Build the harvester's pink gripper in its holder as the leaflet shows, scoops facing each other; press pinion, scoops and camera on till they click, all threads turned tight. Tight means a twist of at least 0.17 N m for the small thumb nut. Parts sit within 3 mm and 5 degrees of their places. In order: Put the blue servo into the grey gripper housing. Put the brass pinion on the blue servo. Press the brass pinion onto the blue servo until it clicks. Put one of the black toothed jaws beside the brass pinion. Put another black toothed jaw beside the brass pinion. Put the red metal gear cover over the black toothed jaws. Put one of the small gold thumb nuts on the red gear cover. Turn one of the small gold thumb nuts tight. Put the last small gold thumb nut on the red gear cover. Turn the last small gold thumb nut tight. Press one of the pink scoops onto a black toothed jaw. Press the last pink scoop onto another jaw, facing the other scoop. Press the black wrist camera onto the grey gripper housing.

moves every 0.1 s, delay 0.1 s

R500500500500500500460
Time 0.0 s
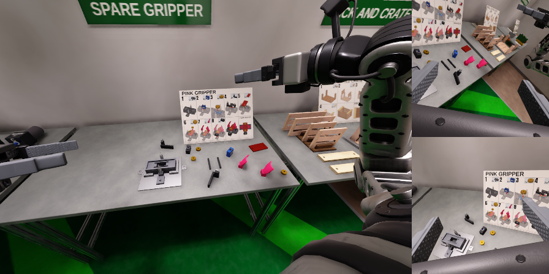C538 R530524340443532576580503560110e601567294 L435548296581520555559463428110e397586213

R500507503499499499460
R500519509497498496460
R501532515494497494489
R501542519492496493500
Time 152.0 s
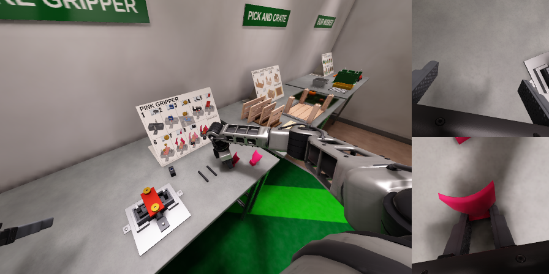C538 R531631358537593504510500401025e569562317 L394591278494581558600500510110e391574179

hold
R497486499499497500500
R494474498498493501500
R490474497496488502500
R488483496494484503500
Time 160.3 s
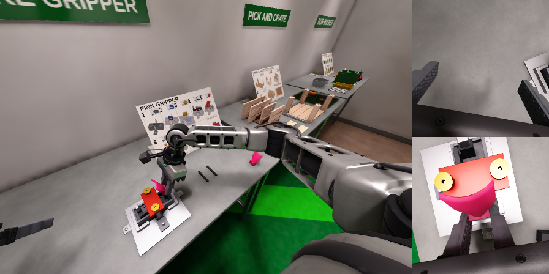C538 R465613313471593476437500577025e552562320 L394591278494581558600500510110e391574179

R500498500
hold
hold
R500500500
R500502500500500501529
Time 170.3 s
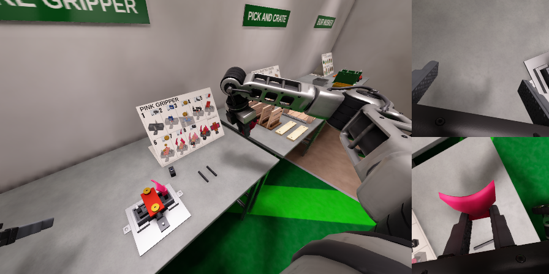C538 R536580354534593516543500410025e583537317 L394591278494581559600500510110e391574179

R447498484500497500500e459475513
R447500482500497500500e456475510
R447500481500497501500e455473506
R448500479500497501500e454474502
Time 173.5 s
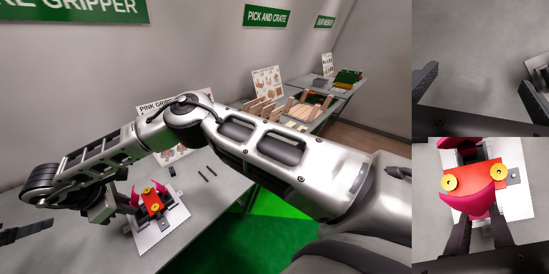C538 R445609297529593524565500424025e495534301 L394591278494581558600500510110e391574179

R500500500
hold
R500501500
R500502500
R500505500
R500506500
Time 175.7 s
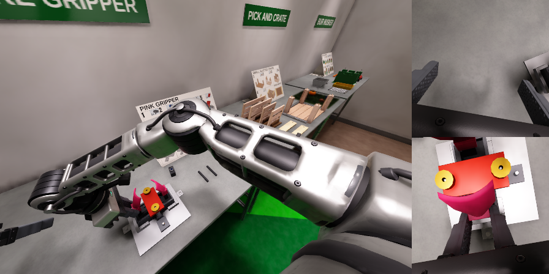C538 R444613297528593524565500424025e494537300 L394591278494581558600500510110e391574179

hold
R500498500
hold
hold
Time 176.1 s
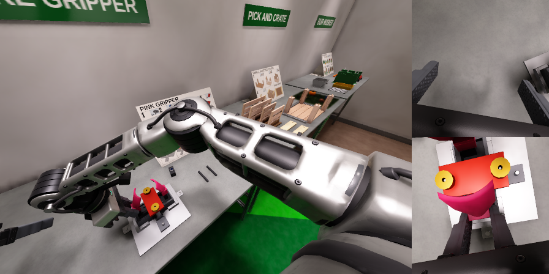C538 R444613297528593524565500424025e494536300 L394591278494581558600500510110e391574179

R500500500
R500502500500501499529
R500502500
hold
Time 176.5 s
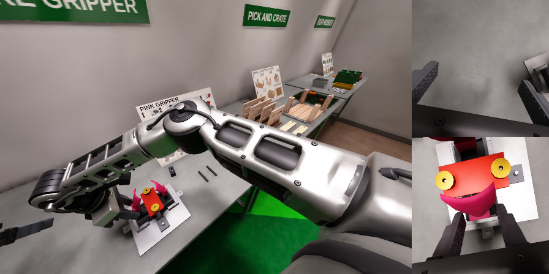C538 R444613297529593524564500423054e494537300 L394591278494581558600500510110e391574179

hold
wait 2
R500486500
R500470500
R501456501501499500500
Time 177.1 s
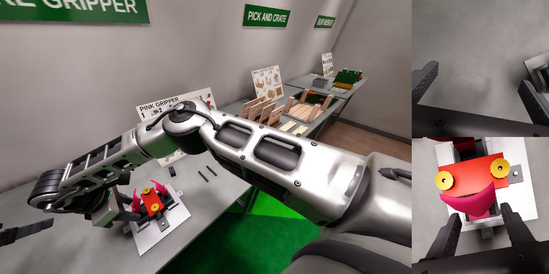C538 R444611297529593524564500424054e494536300 L394591278494581558600500510110e391574179

R503451503501497500500
R508450509501493500500
R513454516501490500500
R518464522502486500500
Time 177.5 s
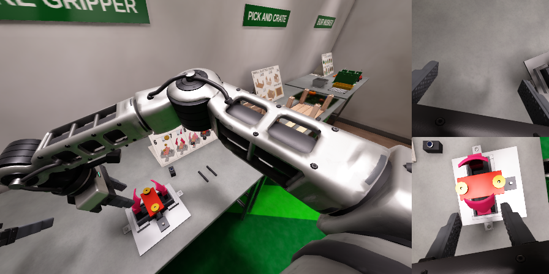C538 R446592298527592527568501427054e498523303 L394591278494581559600500510110e391574179

R520476525503483499500 L501500501500500500460
R521486526503482499500 L503501506500502500460
R521492526503482499500 L506502511500504500460
R522497526503481500500 L508503514499505500500
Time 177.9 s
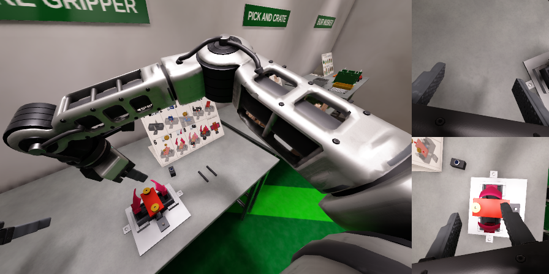C538 R454580308520591536584503445054e510514310 L395591279495581559600500509077e391574180

R522499525503481500500 L509504517499506501500
R523500524503482500500 L516506528499509501500
R525500523503482499500 L523508540499514500500
R527500521503482499500 L527509547499517500500e506517553
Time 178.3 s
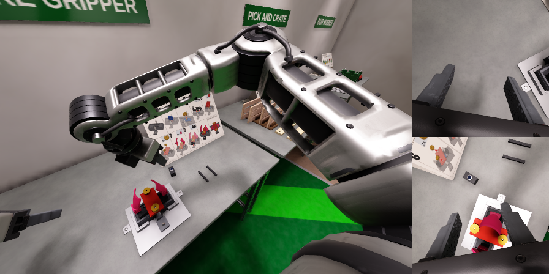C538 R463579319509589544595505470054e525511317 L399593287500582558600501499069e390576190

R528499520503482500500 L529510547499517501500e511515554
R530499518503482500500 L531510546499517501500
R532500517503482500500 L532510546499518501500
R534500516503482500500e554501500 L533510545499519501500
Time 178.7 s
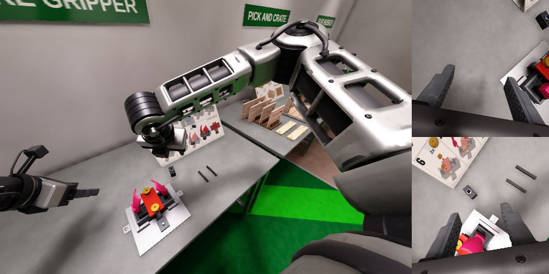C538 R475579328496587549600505497054e543510321 L411597307513583554597501474069e393582213

R536500515503482500500e557502495 L534510543499519500500
R538500512503482500500e561506491 L536511541499519500500
R540500510503482499500e563510486 L538512538499519501500
R541500510503482499500e564513479 L540511534499519501500
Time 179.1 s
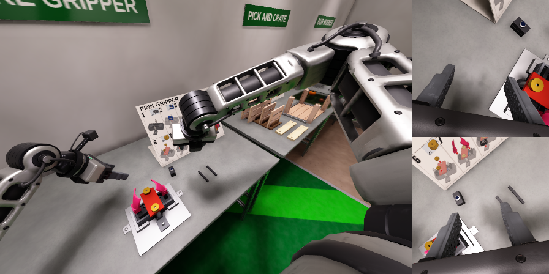C538 R491579334483585550597505525054e568511319 L426602326527584546585501448069e400581234

R542501509503482500500 L542511529499519500500
R542502508503482500500 L544512525499519500500
R543505508503482500500 L544514521499519501500
R542511508503482500500 L543518519499519501500
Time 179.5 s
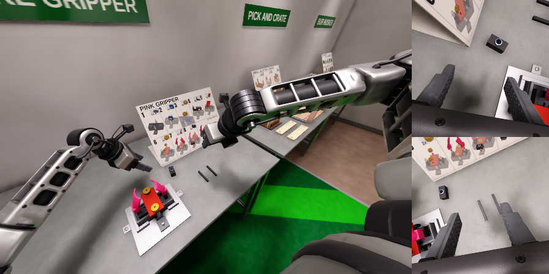C538 R508579338470583547587503550054e596519308 L444606339538586535567501426069e411577250

R540517508503483499500 L540522517499517501500
R531524506502487499500 L529526513500512500500
R520528504502491499500 L516526507500507500500
R509520501 L506518502
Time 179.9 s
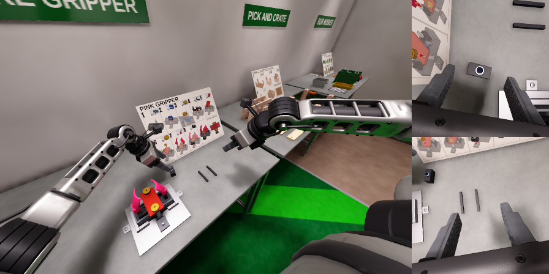C538 R524586341459581542573501569054e613533291 L460615346544587524547500412069e424572262

hold
hold
L499500500
L500502501
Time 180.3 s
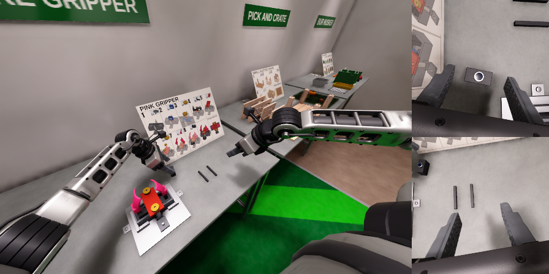C538 R527591341458581541570500571054e614535289 L462620347545587523545500411069e427573263

L502511502
L504520502
L504523502
L503520501
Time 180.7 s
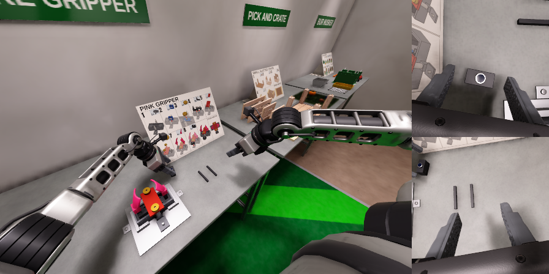C538 R527591341458581541570499571054e614535289 L462624347545587523545500411069e429573263

L501511500
L500504500
hold
L500500500500500500460
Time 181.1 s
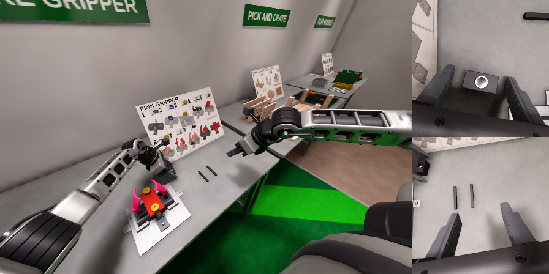C538 R527591341458581541570499571054e614535289 L463630347545587523545500411069e431574264

L500499500500500500460
L500500500500500500460
L499500500500500500490
L500500500500500500490
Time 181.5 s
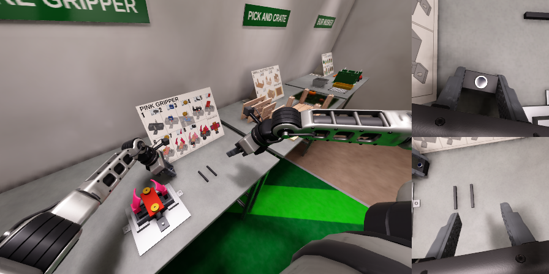C538 R527591341458581541570500571054e614535289 L463630347545587523545500411041e431573264

L500500500500500500490
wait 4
L500482500
L500463500500499500500e490497498
L500451498e488495499
L500449496500498500500
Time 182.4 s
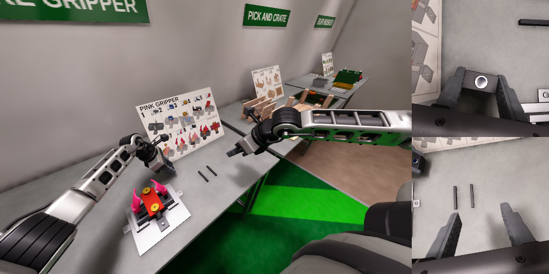C538 R527591341458581541570500571054e614535289 L463622347544587523545501411041e429573263

L500447494500497500500
L500447491499495500500
L500448486499492499500
L500450482500490499500e487496496
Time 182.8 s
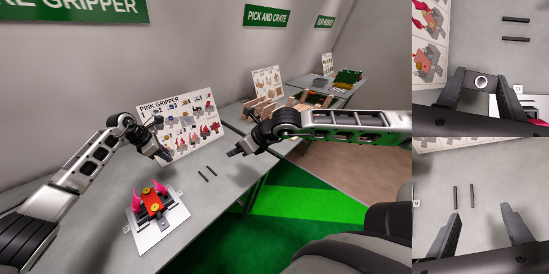C538 R527591341458581541570500571054e614535289 L463600345543587525550501413041e422569263

L500457476500487500500e488502492
L500465471499484500500
L500476468499482500500
L500486467499481500500
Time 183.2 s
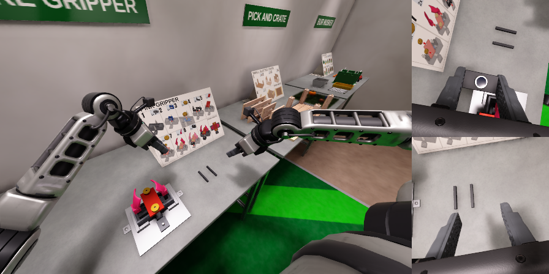C538 R527591341458581541570500571054e614535289 L463580333536587534568501427041e415570258

L500494467500481500500
L500498468500481500500e485506485
L500501469499481500500e479496487
L500501471499481499500e479490490
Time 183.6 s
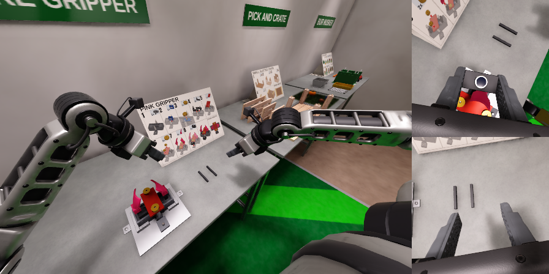C538 R527591341458581541570500571054e614535289 L463577321527586543584501446041e411573253

L500501474499481499500e482487494
L500501476499481500500e485484498
L501500478500481500500e488482501
L501500480500481500500e491481504
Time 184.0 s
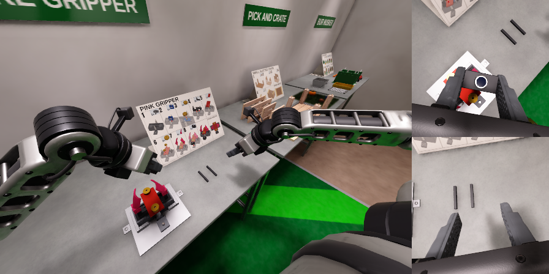C538 R527591341458581541570500571054e614535289 L463577309514586548596500472041e403568250

L500500482499481500500e494479507
L500500484499481500500e497478509
L501500486500481499500e501476511
L502501488500482500500e503476513
